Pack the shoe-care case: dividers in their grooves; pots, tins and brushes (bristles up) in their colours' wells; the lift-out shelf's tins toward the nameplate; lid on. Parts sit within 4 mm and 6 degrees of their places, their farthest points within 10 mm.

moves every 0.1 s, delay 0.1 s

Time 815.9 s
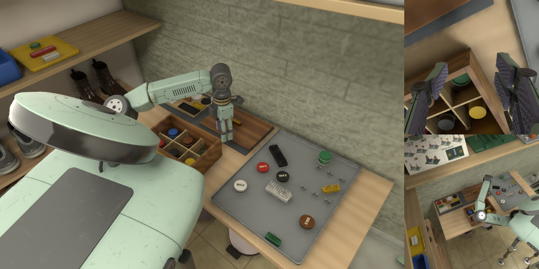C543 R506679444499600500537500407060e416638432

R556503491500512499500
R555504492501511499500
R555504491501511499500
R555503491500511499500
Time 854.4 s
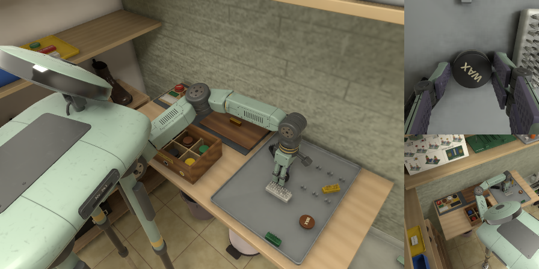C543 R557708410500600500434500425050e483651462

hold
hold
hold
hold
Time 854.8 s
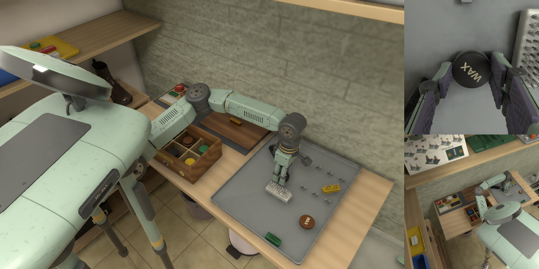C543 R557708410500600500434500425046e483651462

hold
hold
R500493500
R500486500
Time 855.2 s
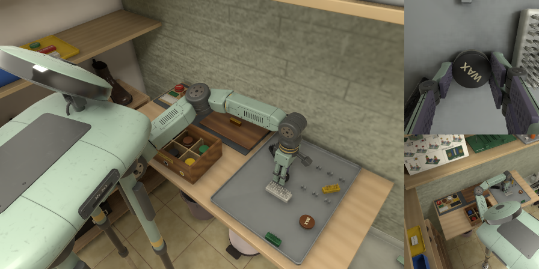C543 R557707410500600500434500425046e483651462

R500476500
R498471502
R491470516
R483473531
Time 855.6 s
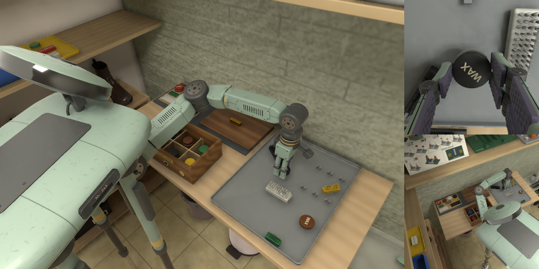C543 R556697411500600500434500425046e482647460

R476483543
R473492548
R472499548
R471501550
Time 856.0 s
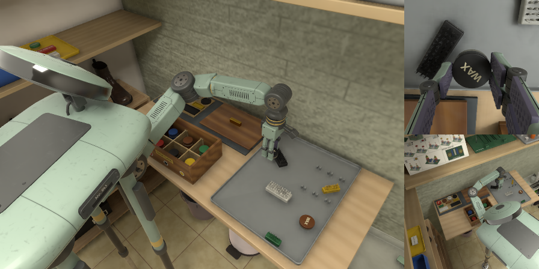C543 R546691429501600500434501425046e470643471

R472501549
R473501549
R473501548
R473501548
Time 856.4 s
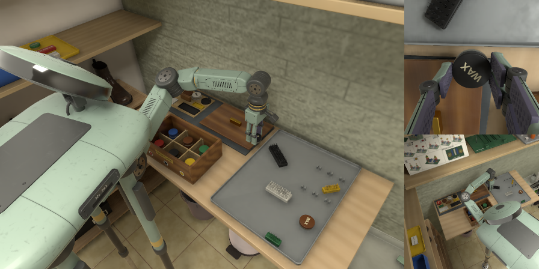C543 R534691451501600500434500425046e453644483

R473502549
R473502549
R473501548
R472501549
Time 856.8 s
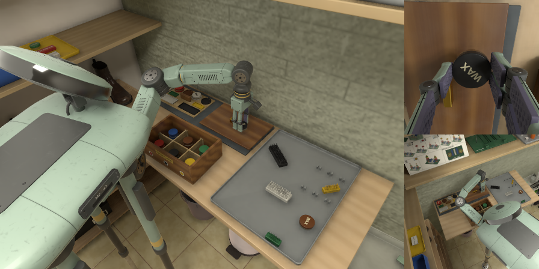C543 R522692472501600500434500425046e437647490

R473501549
R472501550
R472501549
R473501548
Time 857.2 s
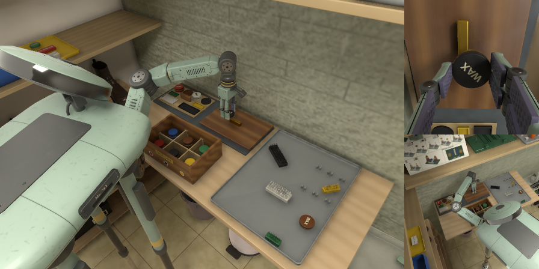C543 R510692492501600500434500425046e423649493

R472501549
R473502549
R472501550
R472501549
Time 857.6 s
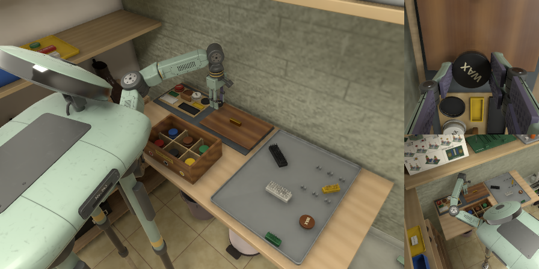C543 R498693514500600500434500425046e413652494

R473502548
R474504546
R480513536
R486522525
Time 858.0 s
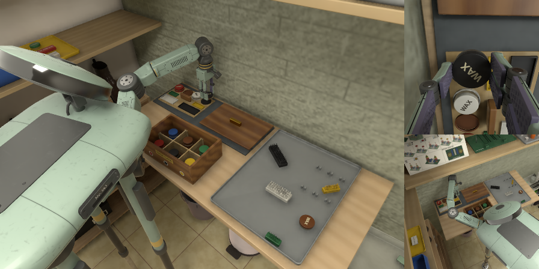C543 R487694534500600500434500425046e408654494

R494521512
R499514504
R501507500
hold
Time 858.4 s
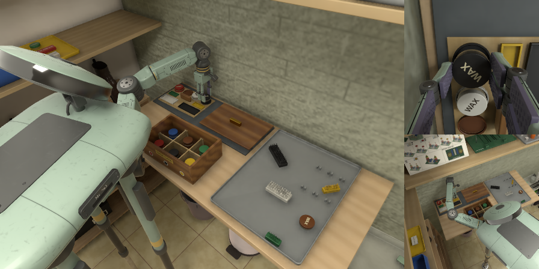C543 R484702538500600500434500425046e406658495

hold
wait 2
R500503500
R499506500
R499508500
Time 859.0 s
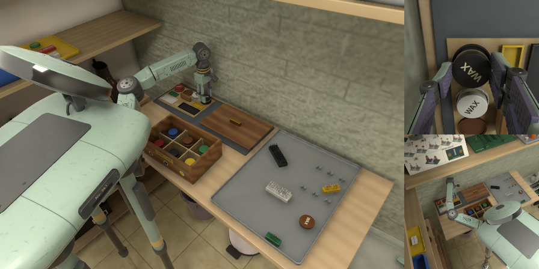C543 R484703538500600500434500425046e406658495

R500508500
hold
R500502500
hold
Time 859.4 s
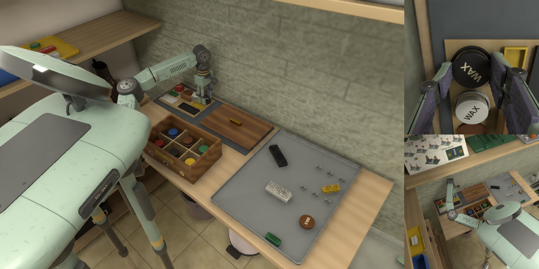C543 R484705538500600500434500425046e406660495

hold
R500501500500500500510
R500501500500500500507
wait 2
R500493500
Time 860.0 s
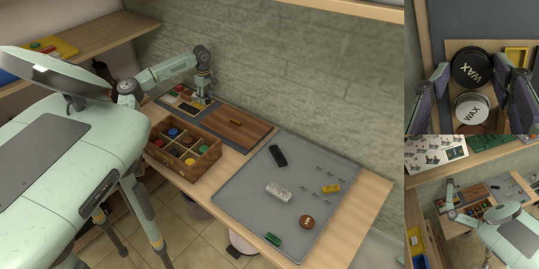C543 R484706538500600500434500425053e406660495

R500482500
R504473491
R511471477
R518476463500500500511
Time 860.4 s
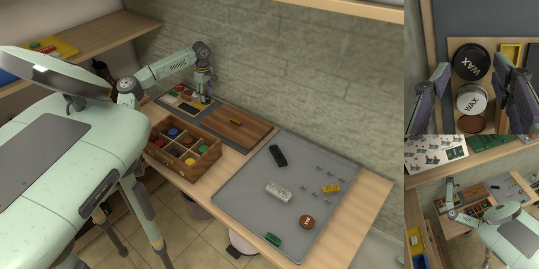C543 R485699537500600500434501425053e406657495

R522485454
R523493450
R524497449
R524498449
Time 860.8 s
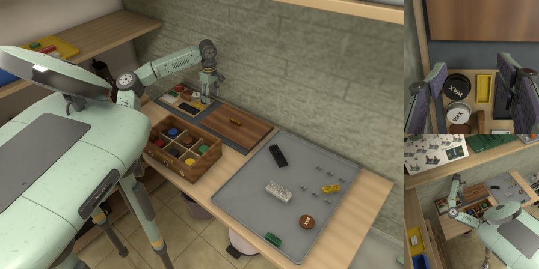C543 R493692519500600501434501425064e409652494

R524499449
R524499449e520498500
R524499449499500500500
R524499449
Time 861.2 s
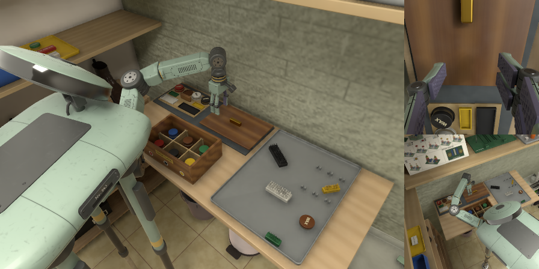C543 R504691497500600501434501425064e415650493

R524499449
R524499448
R523499450
R524499450
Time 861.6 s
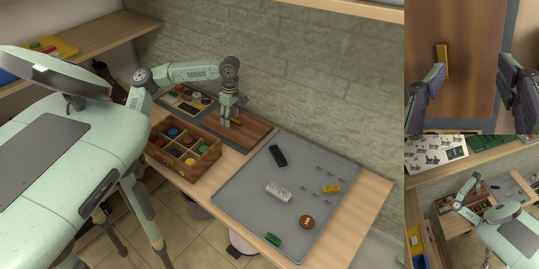C543 R514691475500600501434500425064e427647492

R524498449
R524498449
R524499449
R524499450
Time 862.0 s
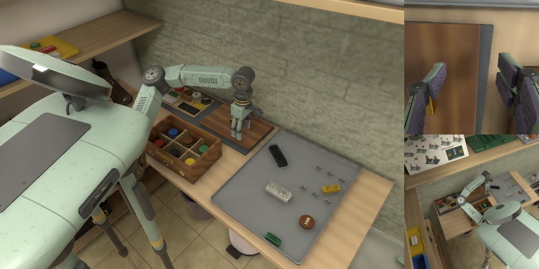C543 R524690454500600501434500425064e441643487

R524499450
R524498449
R524498449
R524499450
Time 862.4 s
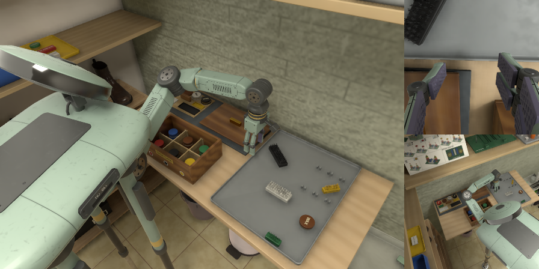C543 R534690432500600500434500425064e458641478

R523499450
R523499450
R524498449
R524499449
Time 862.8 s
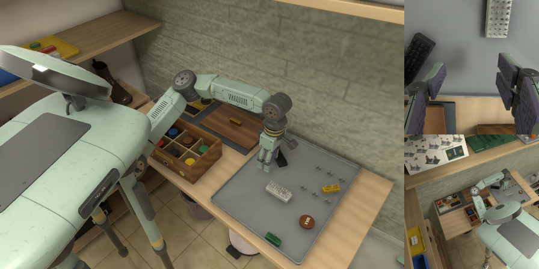C543 R545689410500600500434500425064e474639465

R524499449
R524499449
R524498449
R524499450
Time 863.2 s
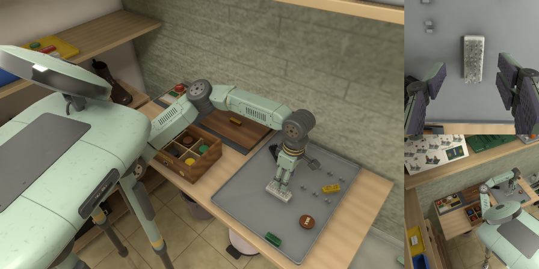C543 R555689388499600500434500425064e488640447

R524500451
R521506457
R515517467
R509522483
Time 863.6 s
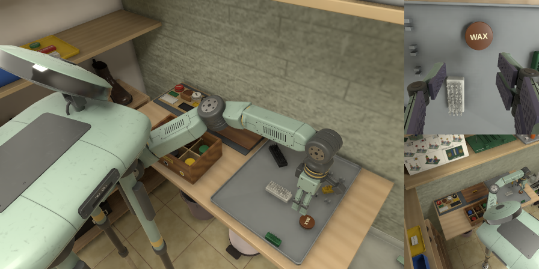C543 R565689368499600500434500425064e497643425

R505519493
R502510500
hold
R500501501
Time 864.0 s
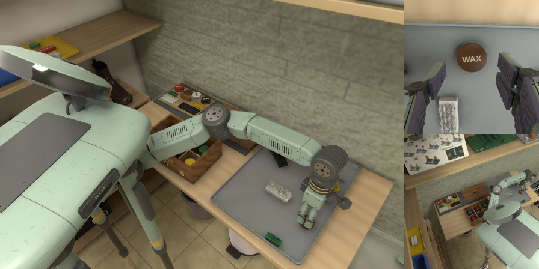C543 R567697363500600500434500425064e499647421

hold
hold
R500506500
R499512499
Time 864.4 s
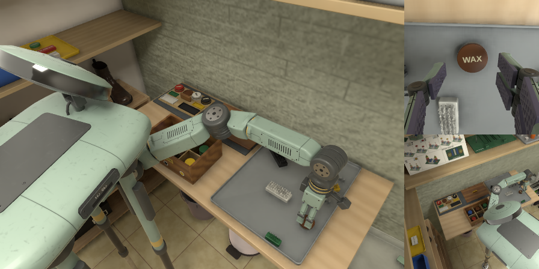C543 R567697363500600500434500425064e499647422

R499519500
R500521500
R500519500
R500514500
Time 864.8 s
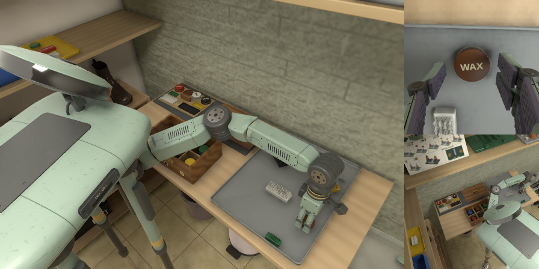C543 R567705363500600500434500425064e500650423

R500507500
hold
hold
R500500500500500500473
hold
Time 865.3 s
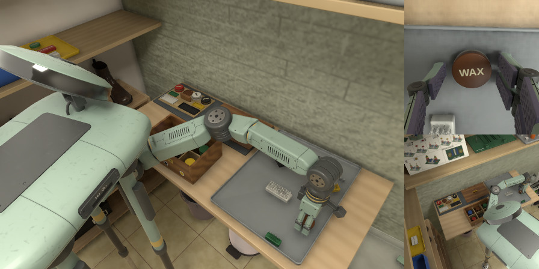C543 R567708363500600500434500425064e500652424

hold
hold
hold
hold
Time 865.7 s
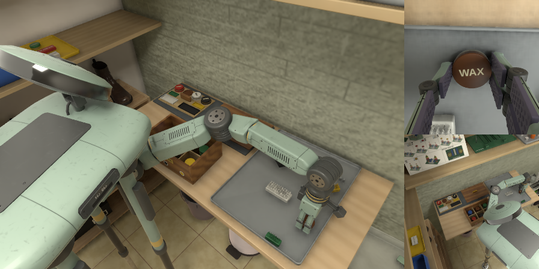C543 R567708363500600500434500425047e500652424

hold
hold
hold
hold
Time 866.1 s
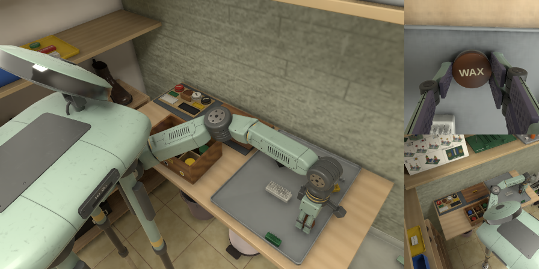C543 R567708363500600500434500425046e500652424

R500495500
R500490500
R500486500
R499483502
